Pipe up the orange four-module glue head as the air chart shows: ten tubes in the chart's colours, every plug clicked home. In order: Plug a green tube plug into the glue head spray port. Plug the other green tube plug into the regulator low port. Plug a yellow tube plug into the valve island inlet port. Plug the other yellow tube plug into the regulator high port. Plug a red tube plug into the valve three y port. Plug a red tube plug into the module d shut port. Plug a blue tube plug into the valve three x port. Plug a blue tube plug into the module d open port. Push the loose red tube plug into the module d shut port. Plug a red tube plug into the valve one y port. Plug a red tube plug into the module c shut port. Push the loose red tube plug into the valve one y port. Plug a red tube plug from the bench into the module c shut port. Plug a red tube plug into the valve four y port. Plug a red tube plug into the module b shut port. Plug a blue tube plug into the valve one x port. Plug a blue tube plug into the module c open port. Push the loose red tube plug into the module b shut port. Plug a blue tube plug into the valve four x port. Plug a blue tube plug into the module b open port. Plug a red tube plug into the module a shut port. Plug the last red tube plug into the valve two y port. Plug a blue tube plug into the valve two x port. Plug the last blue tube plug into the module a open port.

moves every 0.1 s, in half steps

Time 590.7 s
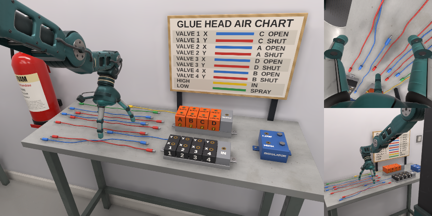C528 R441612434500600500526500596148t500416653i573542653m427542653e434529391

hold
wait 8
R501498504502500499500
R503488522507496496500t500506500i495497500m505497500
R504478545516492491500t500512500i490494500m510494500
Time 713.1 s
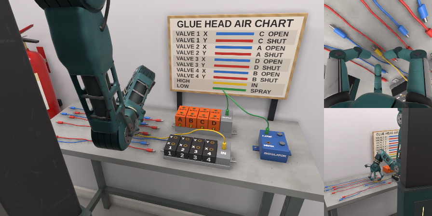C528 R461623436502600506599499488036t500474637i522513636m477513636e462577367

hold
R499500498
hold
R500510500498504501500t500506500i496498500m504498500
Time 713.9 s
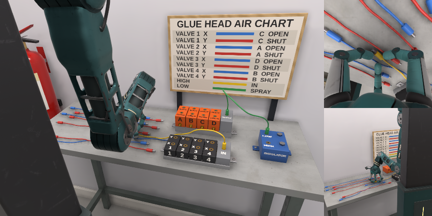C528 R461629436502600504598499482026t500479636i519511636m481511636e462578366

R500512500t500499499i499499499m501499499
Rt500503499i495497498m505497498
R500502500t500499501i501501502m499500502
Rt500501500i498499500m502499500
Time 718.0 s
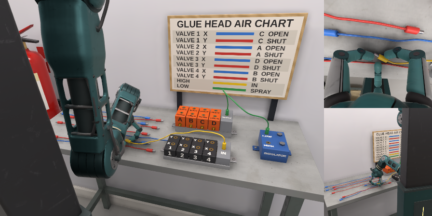C528 R455629423503600504578500437023t500481635i521512637m486508634e458577344

R500470500i499499500
R500466500t500499501i497498500m498501501
R500476500i496498499
R501490502t500498501m497502502
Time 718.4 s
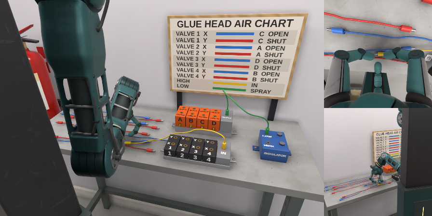C528 R455623423503600504578500437023t500481635i520511637m485509634e458577345

hold
Rt500499501
R500498500500498500500
R502480499506490506500
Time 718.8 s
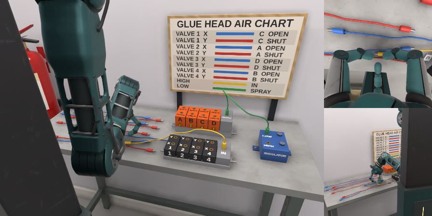C528 R455623423503600504578500437024t500480636i518510636m483510636e458577345

R508462497512478511500
R522464490516466520500
R533478488517456532500
R532506490514456542500
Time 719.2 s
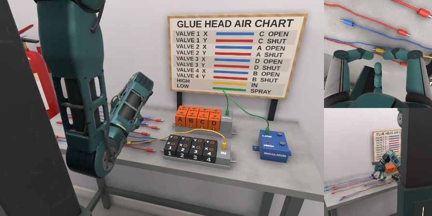C528 R458616421487598513589518457024t500480637i518510636m483510636e455578347

R524528496510464544500
R513534501503476537500
R504526502498484526500
R500514500497492514500
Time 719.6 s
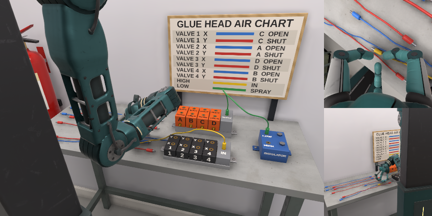C528 R460622421459591512587543476024t500480637i518510636m483510636e460578357

hold
hold
hold
R494516502498498497500t500502500i498499500m501499501
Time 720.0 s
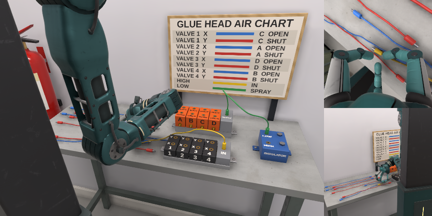C528 R460622421457590512586544477024t500480637i518510636m483510636e460578358

R488530503498496497500t500502499i497498498m502499499
R485532503t500501500i498499500m501499500
R489526502t500502499i497498498m503498498
R493520500t500500501i500500501m500500501
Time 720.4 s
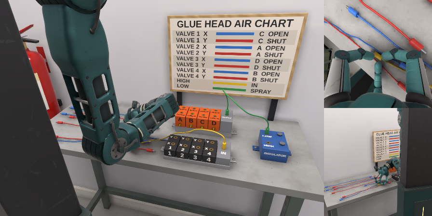C528 R458628421458590510588543478020t500482636i516509636m484509636e460578357

R496516501t500502500i499499501m501499501
R497514499t500504501i497498502m503498502
R497516499t500505500
Ri502501501
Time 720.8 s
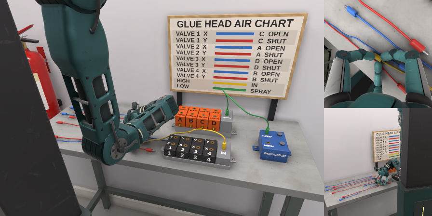C528 R458629421458590511588543478016t500483636i514508635m487508635e460578358

Rt500504500i502501501m499501501
hold
Rt500503501
hold
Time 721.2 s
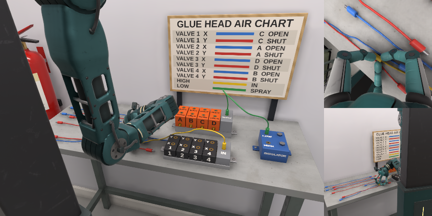C528 R458629421458590511588543478014t500486635i514508635m487508635e460578358

hold
hold
Rt500502502
hold
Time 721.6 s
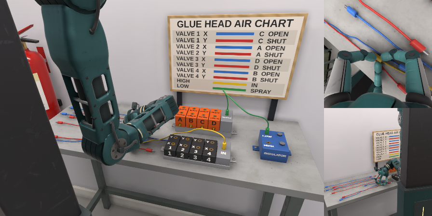C528 R458629421458590511588543478013t500487635i514508635m487508635e460578358

Rt500502502
hold
hold
Rt500498502i500500501m500500501
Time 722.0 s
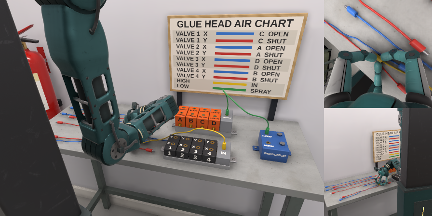C528 R458629421458590511588543478012t500488634i514508635m487508635e460578358

Rt500501500i496498498m504498498
Rt500504498i492496495m508496495
Ri491495495m509495495
hold
